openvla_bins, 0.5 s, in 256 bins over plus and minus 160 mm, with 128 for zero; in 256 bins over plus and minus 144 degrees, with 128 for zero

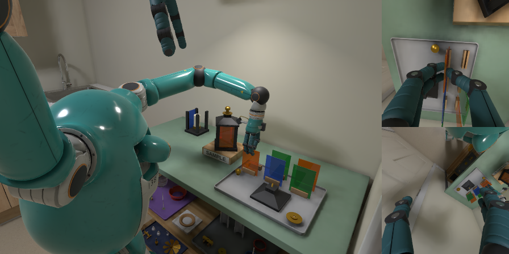R -31 -145 379, 25 90 37, 2 -38 92, 126, tips 0 -75 146, 12 74 147, -12 74 147. L 253 101 919, -4 94 34, 67 -22 71, 0, tips 0 8 145, 12 -6 147, -12 -7 146. Base. Camera 561, 0 -92 -38

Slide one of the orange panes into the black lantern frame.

128 128 128 128 128 128 255 128 128 128 128 128 128 128 128 128 128 106 118 128 128 128 0 128 128 128 128 128 128 128 128 128 128 128 128
